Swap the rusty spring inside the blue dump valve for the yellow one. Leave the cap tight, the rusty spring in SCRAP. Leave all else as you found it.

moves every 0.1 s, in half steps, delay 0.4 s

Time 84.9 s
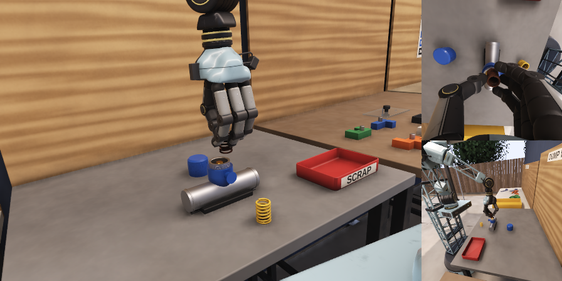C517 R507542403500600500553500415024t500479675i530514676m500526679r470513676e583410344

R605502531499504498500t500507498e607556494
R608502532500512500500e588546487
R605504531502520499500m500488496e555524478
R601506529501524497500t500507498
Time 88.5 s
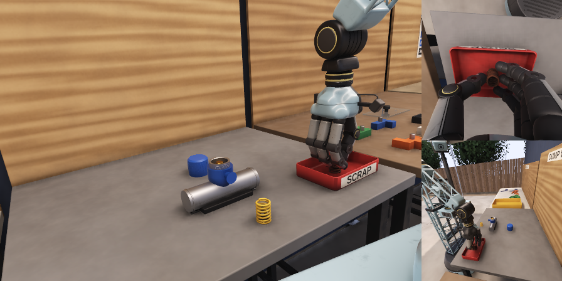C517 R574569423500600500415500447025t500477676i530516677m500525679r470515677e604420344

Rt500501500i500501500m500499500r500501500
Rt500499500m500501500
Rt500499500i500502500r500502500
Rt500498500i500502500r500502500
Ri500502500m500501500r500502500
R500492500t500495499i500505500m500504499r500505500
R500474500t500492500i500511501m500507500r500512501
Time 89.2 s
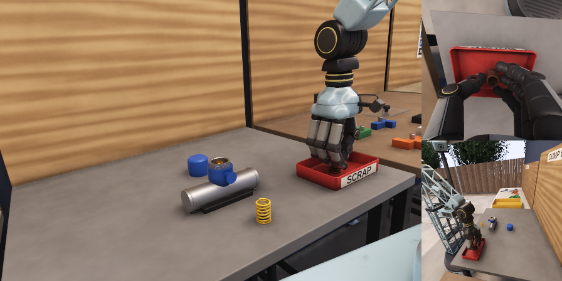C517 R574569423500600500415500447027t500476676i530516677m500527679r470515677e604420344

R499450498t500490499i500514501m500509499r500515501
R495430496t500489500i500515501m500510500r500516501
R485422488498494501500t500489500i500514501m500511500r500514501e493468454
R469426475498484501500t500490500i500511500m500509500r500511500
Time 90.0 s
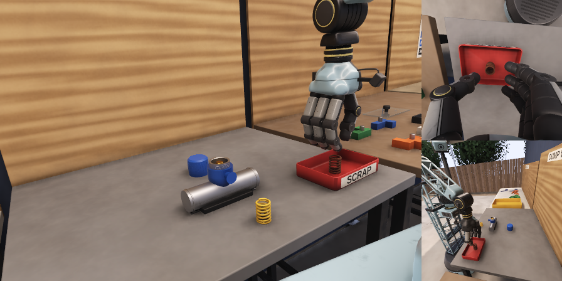C517 R572555422500600500416500446053t500463676i530535678m500539678r470535678e602414336

R420490433498464501500
R418496430498464501500e477482477
R418498430498464501500e481484482
R419500432498464501500e480486484
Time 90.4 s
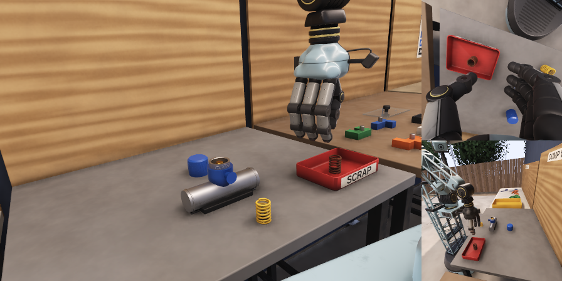C517 R558544410500600501432501426063t500456676i530542678m500543678r470542678e596405326

R418500430498464501500e478488486
R419502432498464501500e479490490
R426510439498464501500
R440528449498464501500
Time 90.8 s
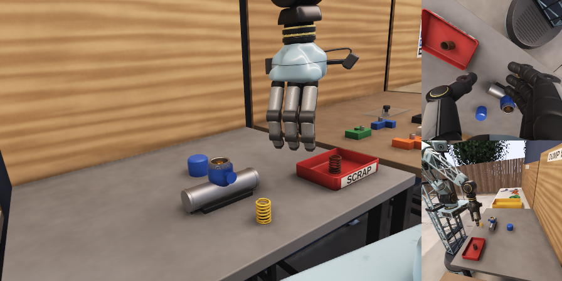C517 R541543395500600501454501411062t500456676i530542678m500542678r470542678e590400320

R457550464498468501500
R474570479499476503500
R486574490499484503500
R495556496
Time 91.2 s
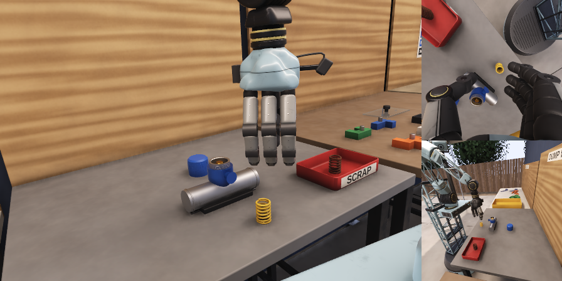C517 R525544381501600500479501402062t500456676i530542678m500542678r470542678e585398318

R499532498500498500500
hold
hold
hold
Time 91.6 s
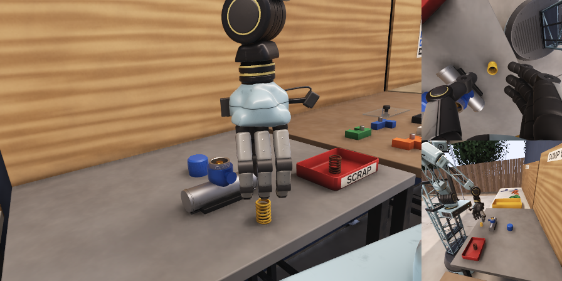C517 R520557377500600500494500400062t500456676i530542678m500542678r470542678e584402330

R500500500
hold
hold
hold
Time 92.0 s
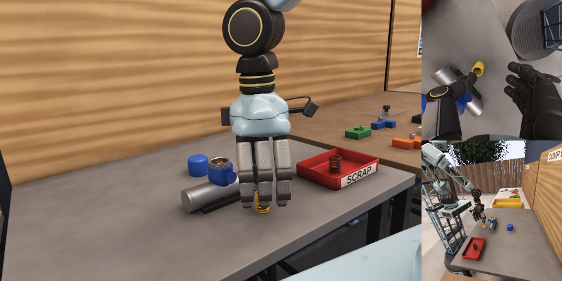C517 R520561377500600500495500400062t500456676i530542678m500542678r470542678e583404334

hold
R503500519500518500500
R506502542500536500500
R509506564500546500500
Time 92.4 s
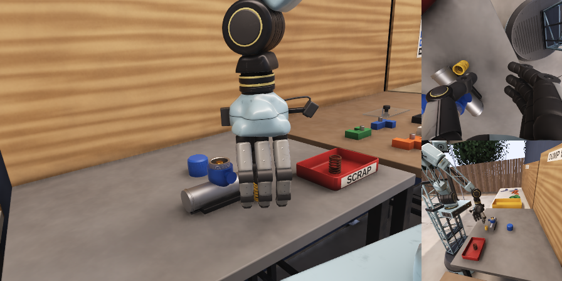C517 R520561377500600500495500400062t500456676i530542678m500542678r470542678e583404334

R509510571500548500500
R506522556500536500500
R503536529502522499500
R501538509
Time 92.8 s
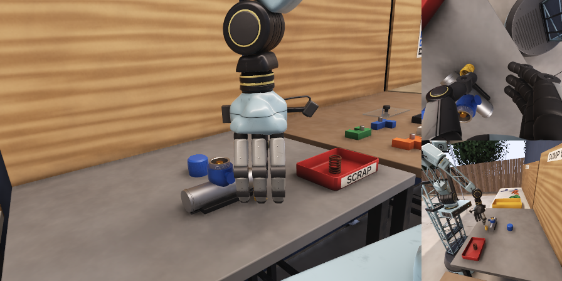C517 R521561381500600500483500402062t500456676i530542678m500542678r470542678e582405335

R501530502
R500518500
hold
hold
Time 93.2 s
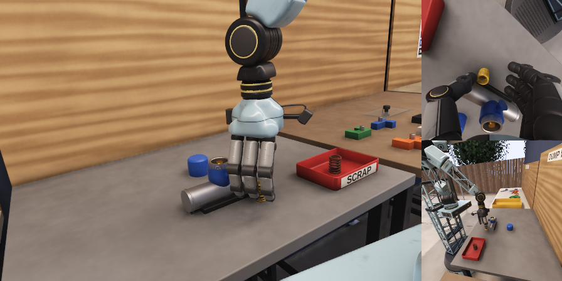C517 R522567392500600499457499410062t500456676i530542678m500542678r470542678e580409344

R499498498
hold
hold
R500480500
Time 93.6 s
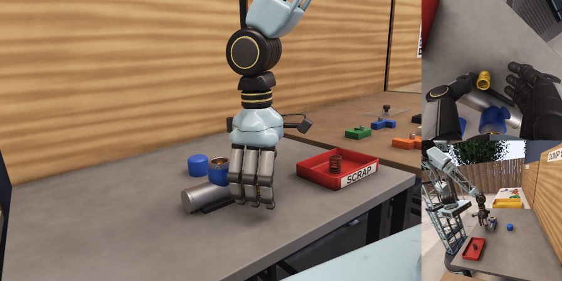C517 R522570392500600500457500410062t500456676i530542678m500542678r470542678e579411347

R500462500
R502454499
R500460500e513484470
R500476500
hold
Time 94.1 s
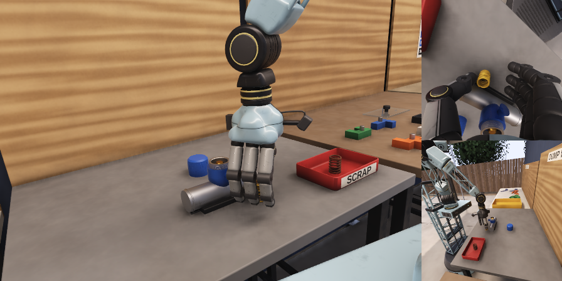C517 R522567392500600500457500410062t500456676i530542678m500542678r470542678e579410346

R500500500
hold
hold
R501504516500486500500t500504500i500497500m500496500r500497500
